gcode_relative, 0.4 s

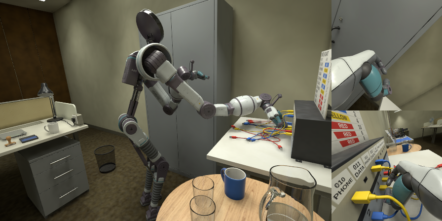R 740 -645 840, 23 -66 -71, -93 -36 4, 0, tips 23 45 133, 27 73 136, 9 54 82. L 533 -139 1160, 85 -40 -33, -42 -91 0, 7, tips 24 -39 133, 27 -78 135, 9 -54 93. Base. Camera -336 -1244 1251, 38 89 -24, 91 -40 -7

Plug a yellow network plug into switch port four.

T1 G91 G1 X-6.8 Y7.4 Z0.2
T1 M100 (thumb) -0.4 -2.8 1.6
T1 M100 (index) -0.8 2.5 1.4
T1 M100 (middle) 0.0 0.7 0.2
T2 G91 G1 X0.0 Y0.0 Z0.0 A0.0 B0.0 C0.0 S6.8
M100 (base) 0.3 -0.2 0.0
